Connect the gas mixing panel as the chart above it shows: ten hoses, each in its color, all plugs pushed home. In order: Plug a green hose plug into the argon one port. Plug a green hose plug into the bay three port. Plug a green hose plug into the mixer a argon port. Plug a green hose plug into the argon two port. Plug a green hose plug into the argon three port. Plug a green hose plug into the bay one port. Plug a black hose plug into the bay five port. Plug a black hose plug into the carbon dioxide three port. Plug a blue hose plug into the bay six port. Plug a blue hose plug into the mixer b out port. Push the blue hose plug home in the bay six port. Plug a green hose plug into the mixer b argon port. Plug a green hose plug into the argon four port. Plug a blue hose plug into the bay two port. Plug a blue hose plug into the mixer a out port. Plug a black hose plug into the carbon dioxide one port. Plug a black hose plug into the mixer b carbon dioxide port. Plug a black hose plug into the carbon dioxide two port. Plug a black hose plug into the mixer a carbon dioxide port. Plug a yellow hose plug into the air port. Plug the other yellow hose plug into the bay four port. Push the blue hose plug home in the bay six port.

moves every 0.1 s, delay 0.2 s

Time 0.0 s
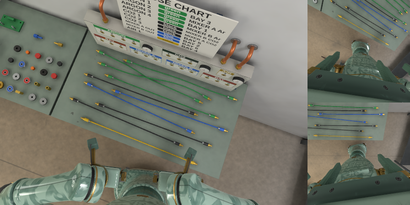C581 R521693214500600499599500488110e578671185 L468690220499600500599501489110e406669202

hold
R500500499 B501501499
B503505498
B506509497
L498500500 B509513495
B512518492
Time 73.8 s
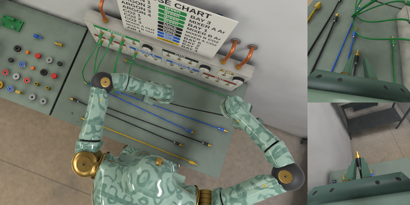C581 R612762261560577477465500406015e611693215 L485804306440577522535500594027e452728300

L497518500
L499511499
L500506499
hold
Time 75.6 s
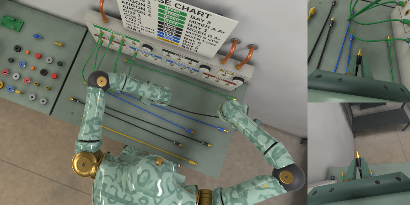C581 R612766262563576487479500402015e612695214 L484798307444577530547500588014e450725300

R498498503500482500500 L505466502500518501500
R494497504500482500500 L510468500500519501500
R491496506500482500500 L515471498500519500500
R486494508500482501500 L519475497500518500500
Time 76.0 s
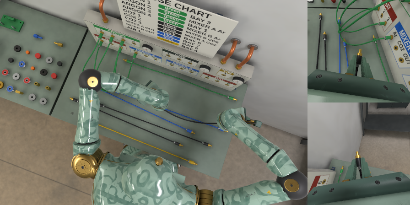C581 R612766263564576504507500400015e615694208 L486783308454577545570500571014e446712297

R482493509500482501500 L524478496500518500500
R480492510500482500500 L527481495500518500500
R478492512500481500500 L529482494500519499500e507493496
R476491512500481500500 L530482494500519499500
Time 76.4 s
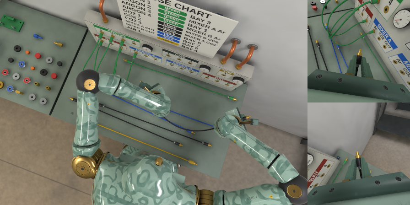C581 R605763267560577522534500406015e616693205 L495772306468577556587501549014e446703294

R475491511500481500500 L530483494500519500500
R476491511500481500500 L531483493501519500500
R476492511500481501500 L531483493501519499500
R476492511500481501500 L531482493500519499500
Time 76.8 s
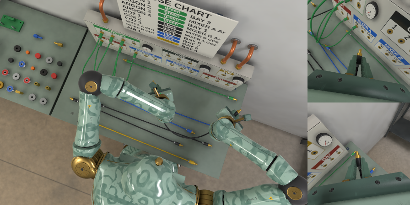C581 R595759272552576538559499420015e615691205 L508765304486577563598501522014e450699292

R476491511501481500500 L531482492500519500500
R475491511501481500500 L530483492500519500500
R476492510500482501500 L530483492500518499500
R477496511500483501500 L529485493500517499500e503501500
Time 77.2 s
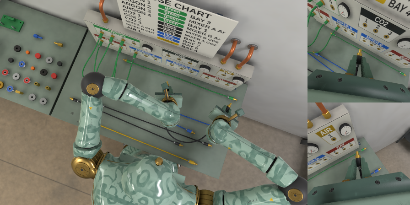C581 R584756278539576552580500440015e615691204 L522757300504576564600500493014e453696290

R481503511500485500500 L526488496500515500500e504505502
R489517513500489500500 L520496503500511500500e504507503
R496530515500493500500 L514503510500507500500
R502541517 L509509515
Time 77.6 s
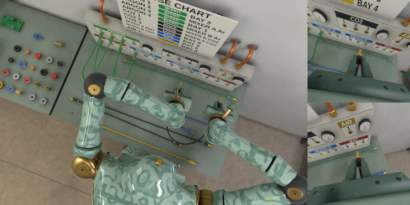C581 R576756283525577559592500461015e615693206 L534752298520577561595500469015e455696289

R505546518 L507512517
R507547518 L507513519
R508544518 L507513519
R507540519 L508515519
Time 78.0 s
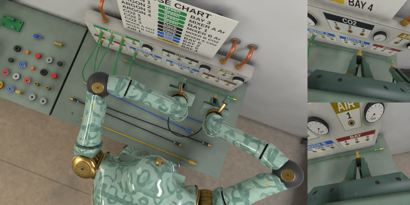C581 R576774291523577560594499465015e615701215 L539756305522577560594501465015e457700291

R505536520 L509517519
R505526520 L509515518
R505515517 L508511515
R503506510 L505506509
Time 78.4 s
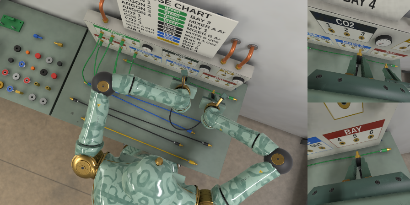C581 R579791300523577560594500465015e614712225 L543763313522577560594501465015e459706293

R502502504 L502502504
hold
R500499500
hold
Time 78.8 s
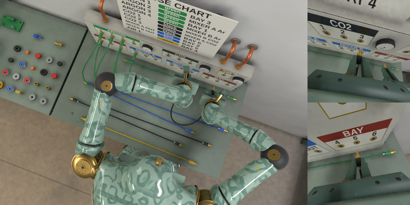C581 R580794304523577560594500465015e613716228 L545766317522577560594500465015e461709294

hold
hold
hold
L500498499
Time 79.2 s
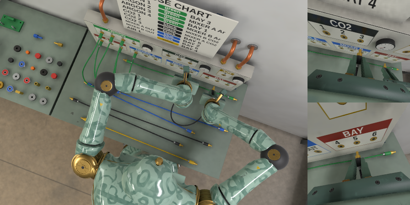C581 R580794304523577560594500465015e613716228 L545766317522577560594500465015e461709294

hold
hold
hold
R504499504 L499500505
R507499508 L498500510500501500500
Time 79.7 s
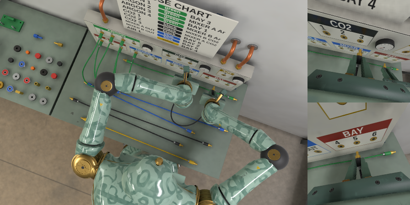C581 R580794304523577560594500465015e613716228 L545765317522577560594500465015e461709294

R506499509500499501500 L500500511
R504499509 L502499510
R504499508500500500500 L503499508
R503499507 L502499507
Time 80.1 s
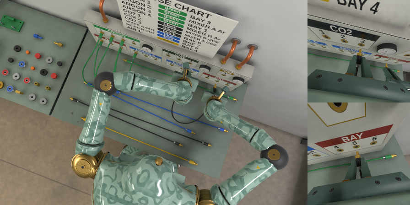C581 R583794307522577560594500465015e613716228 L545766321523577560593500464015e460710294

R502499507 L502499507
R502499506 L502499506
R503499506 L502499505
R502499505 L502499506501500499500
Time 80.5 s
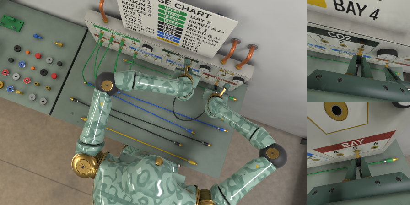C581 R584794311522577560594500465015e612717229 L546766325523577560593500464015e461711294

R502499504
hold
hold
R503500507 L503499507
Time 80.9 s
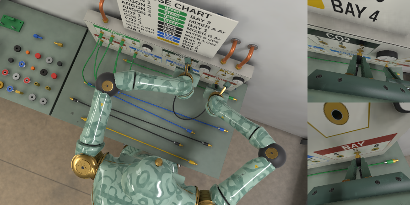C581 R585794312522577560594500465015e612717229 L547766326523577560593500464015e462711294

R505500511 L504499512
R506500512 L505498513
R507500515 L505499515
L505499515
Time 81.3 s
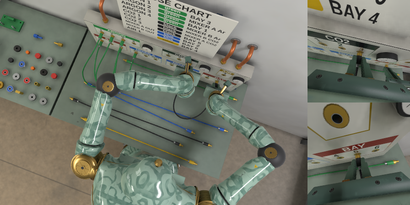C581 R585794313522578559594500465015e612718230 L547766327523578559593500464015e462712294

R505499509 L504499510
R502499503 L501499504
R500499498 L499499499
R500499497 L499498498
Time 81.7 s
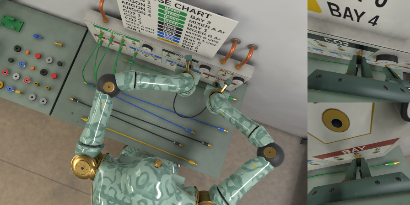C581 R585794314521578559594500465015e611718231 L547766328522578559593500464015e463712294

L499498498
R500499498
hold
R500499498500500500514 L499498498500500500513
hold
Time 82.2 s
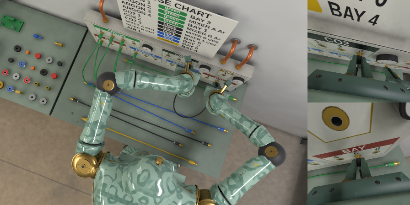C581 R585794314522577560594500466015e612718230 L547766328523576560593500464015e462712294

hold
hold
R499499497 L499499498
R495493487 L495493488e497496500
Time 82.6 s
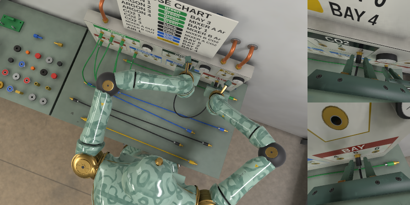C581 R585794314522577560594501466029e612718230 L547765327523576560593500464028e462711294

R491486476 L491487476e493490499
R488483467e503492491 L488483466e491484497
R486482463500501500500e505484485 L486482463500499500500e495490498
R487482463500503500500 L485483463500496501500e497479492
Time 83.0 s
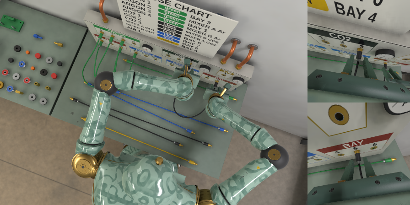C581 R583791308522577560594501466029e613715227 L545763322523576560593500464028e460709294

R489481464500507500497 L484482465500493500500
R493483465499512500500 L483483469500488500500
R496484471499516500500 L483484475499484500500
R499489476500517500500 L480490482499482501500
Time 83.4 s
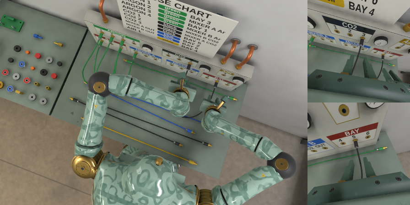C581 R578783292525577559592501461025e615708221 L539755307520576562595500469028e457700291

R502493479500518499500 L477496488499481501500
R505499483500519499500 L475504494499481501500
R507503487500519500500 L473510500500481500500
R510506488499519500500 L469513503500482500500
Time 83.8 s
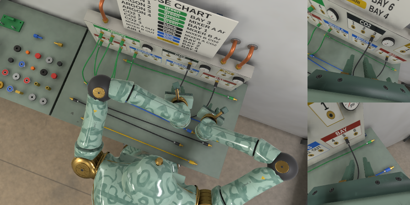C581 R578778281539576551580501439026e612702222 L530750298504577564600500494028e460693286

R512507487499518500500 L467513503500482500500
R508507488500518500500 L470513502500481501500
R504507490500518500500 L475513500500481501500e500508505
R505507490500518500500 L476514500500482500500
